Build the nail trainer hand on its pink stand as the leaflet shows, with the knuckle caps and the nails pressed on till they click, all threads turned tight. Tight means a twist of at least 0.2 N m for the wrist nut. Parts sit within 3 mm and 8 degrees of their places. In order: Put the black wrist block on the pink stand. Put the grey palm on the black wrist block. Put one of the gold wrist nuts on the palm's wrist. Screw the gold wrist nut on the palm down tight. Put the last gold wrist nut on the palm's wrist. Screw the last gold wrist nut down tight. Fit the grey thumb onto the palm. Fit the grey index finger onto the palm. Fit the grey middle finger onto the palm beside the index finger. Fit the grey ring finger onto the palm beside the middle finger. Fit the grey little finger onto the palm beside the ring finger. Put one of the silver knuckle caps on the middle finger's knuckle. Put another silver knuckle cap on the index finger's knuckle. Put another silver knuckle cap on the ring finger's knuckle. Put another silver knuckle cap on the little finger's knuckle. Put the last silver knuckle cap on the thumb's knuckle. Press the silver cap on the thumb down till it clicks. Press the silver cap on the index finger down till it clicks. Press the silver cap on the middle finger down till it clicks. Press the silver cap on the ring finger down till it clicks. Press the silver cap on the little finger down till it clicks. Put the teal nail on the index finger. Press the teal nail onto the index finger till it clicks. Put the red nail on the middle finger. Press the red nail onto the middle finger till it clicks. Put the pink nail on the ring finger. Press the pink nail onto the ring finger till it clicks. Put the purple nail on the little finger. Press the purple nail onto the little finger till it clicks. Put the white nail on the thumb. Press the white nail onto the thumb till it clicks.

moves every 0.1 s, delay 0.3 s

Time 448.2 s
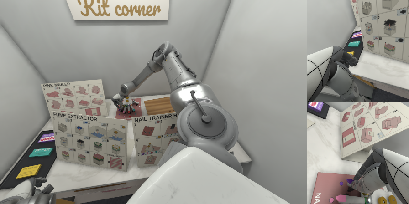C542 R434648399500600500407500537000t517542634i518558636m507547580r489544571e521541375 L401633264500600500579500439104t509510633i525388635m506387635r489387631e435647193 E447541

R500507498t501505498i501494498m500500496r500500497
R501506498t501507498i501493498r500500497
R501508498t501511496i502489496m500500497r500500497
R501508498t501513496i502488496m500500497r500500497
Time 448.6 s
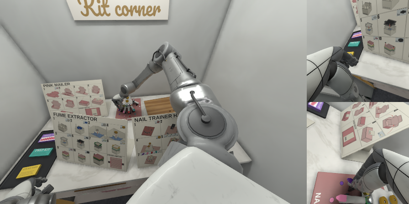C542 R434650399500600500407500537000t517544634i518556636m507547579r489544570e521542375 L400633264500600500579500439104t509510633i525388635m506387635r489387631e435647193 E447541

Rt501513496m500500497r500500497
Rt501513496m500500497r500501497
Rt501512496i502490496m500500497r500501497
Rt501511497i501491497m500500497
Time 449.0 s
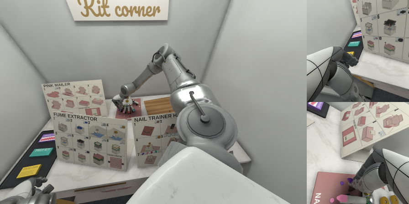C541 R434650400500600500407500537000t517543634i518554635m507547575r489544566e520543376 L400633264500600500579500439104t509510633i525388635m506387635r489387631e435647193 E447541

R501506498t501513496i502489496m500501497r500501498
R501500498t501513496
R501493498t501511497i502491497m500501498
R501485498t501510497
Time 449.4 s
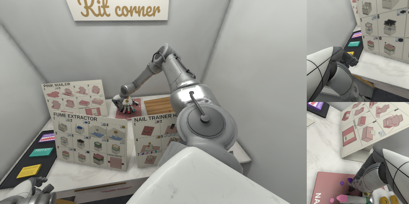C541 R434650400500600500407500537000t517543634i518555635m507547571r489545563e520543376 L400633265500600500579500439104t509510633i525388635m506387635r489387631e434647193 E447541

R501479498t501509497i501492497m500500501
R502484498t501508498i500493498m500499503r500500502e499487498
R501492498t500504499i499499499m500499505r500499503e498494499
Rt501503499i500501500m500499506r500499506e496497499
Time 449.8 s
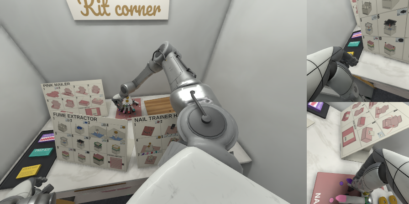C542 R434648399500600500407500537000t517544635i519555636m507548569r489546562e521540374 L400633264500600500579500439104t509510633i525388635m506387635r489387631e435647192 E447541

Rt502512496i502490496m500500504r500499504
Rt501514495i502486495m500500499r500500499
Rt501510497i501489497m500500497
Rt501505499i501494499m500500497
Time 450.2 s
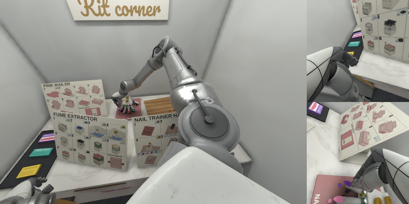C542 R434644399500600500407500537000t517544635i518557636m507547574r489545565e520535374 L400633264500600500579500439104t509510633i525388635m506387635r489387631e435647193 E447541

Rt501505498r500501499
Rt501503499i501496499m500500501r500500501e504503501
Rt501503499i501499500m500500503r500499503e506505502
Rt501504498i501498499m500500504r500499504e509506502
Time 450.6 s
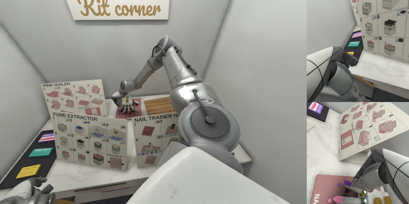C542 R434643399500600500407500537000t518545635i518557636m507547572r489545564e520535374 L401633264500600500579500439104t509510633i525388635m506387635r489387631e435647193 E447541

Rt501505498i500497499e512509503
Rt501505498i500495498m500500501r500500501e515512503
Rm500500499r500500499e519516504
Rm500500498r500500498e524520505
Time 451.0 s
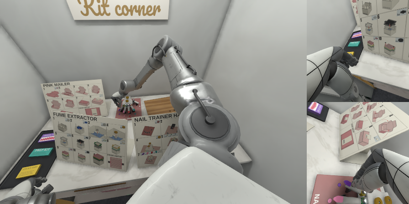C542 R434644399500600500407500537000t517544634i519557636m507547575r489544567e520535374 L401633264500600500579500439104t509510633i525388635m506387635r489387631e435647193 E447541

Ri501496499e529526506
Re535533507
Re541541508
Re539539507
Re532530506
Re526523505
Rt501504498e522518505
R507495500500501500500t500502499i500498499e525512504
R520486503500502500500t499495500i499505501m500500502r500500502e521496501
R536482513502508499500t498487500i499514501m500500505r500499504e534484499 Le498499499
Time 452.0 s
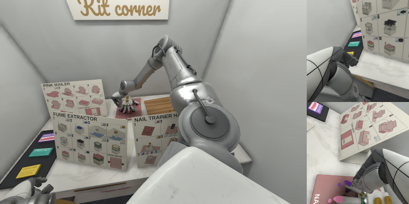C542 R434644399500600500407500537000t517544634i518557636m507547574r489544566e520535374 L401633264500600500579500439104t509510633i525388635m506387635r489387631e435647193 E447541

R536484509500513500500t497484500i498517500m500500506r500499505e523476496
R533491506500518499500t498488500i499512499e514477494 Le498497499
R531495505500520498500i499506499e516482496
R531495504502521498500t500499500e526494500
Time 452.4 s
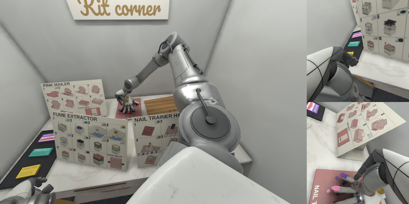C542 R444639401499600500410499543003t516536634i517565637m507547577r490543569e528532374 L401633264500600500579500439104t509510633i525388635m506387635r489387631e435647193 E447541

R534500503503522496500e560529503
R550505509503527492500t500501500e584557502
R572513510500530488500e609601494
R578511506498528488500e589575489 Le500500501
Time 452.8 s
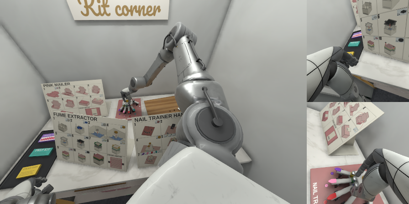C542 R450635402492600497420495560016t515528634i516573636m507547580r490543571e533524372 L400633264500600500579500439104t509510633i525388635m506387635r489387631e435647193 E447541

R576501507498527490500
R571495507499527493500
R550498503500523497500t500501500
R532498503501520499500
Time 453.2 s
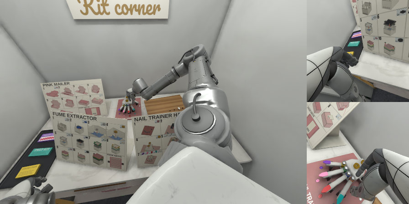C542 R463637405495600500441497581015t515529634i516573636m507547580r490543571e556544372 L400632264500600500579500439104t509510633i525388635m506387635r489387631e435648193 E447541

R530500503501519499500
R533500502501519499500
R534499501500519500500
R535498501500519500500
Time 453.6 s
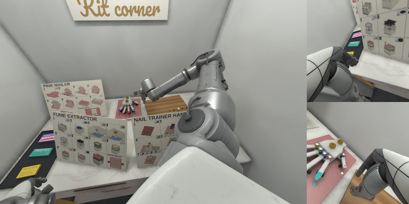C542 R485637408500600500472500596015t515529634i516573636m507547580r490543571e570547368 L400633264500600500579500439104t509510633i525388635m506387635r489387631e435647193 E447541

R534498500500519499500
R533499499500520499500
R533499499500520499500
R533499499500519499500
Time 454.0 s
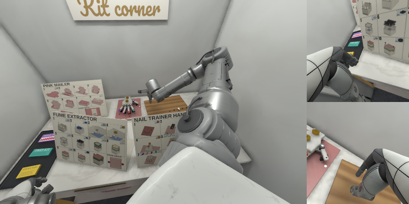C542 R499637409499600500499500600014t515530634i516573636m507547580r490543571e575543365 L400633264500600500579500439104t509510633i525388635m506387635r489387631e434647193 E447541

R534499498500519500500
R534498497500519500500
R534499496500519499500
R533499496500519499500
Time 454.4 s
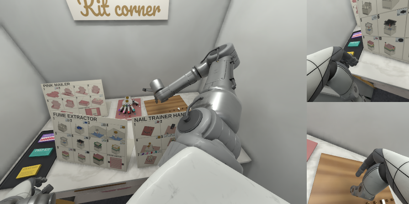C542 R513637409500600500527500596014t515530634i516573636m507547580r490543571e579540362 L400633264500600500579500439104t509510633i525388635m506387635r489387631e435647193 E447541

R533499496500519499500
R533499496500519499500
R533499496500519499500
R534500495500519500500
